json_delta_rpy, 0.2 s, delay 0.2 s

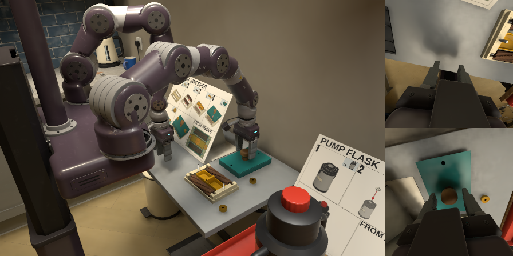R 558 -51 58, 0 0 -100, 1 -100 0, 64. L 279 101 73, 0 0 -100, 6 -100 0, 46. Base. Camera -107 -775 673, 45 76 -46, 85 -53 -5

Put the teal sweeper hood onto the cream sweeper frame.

{}
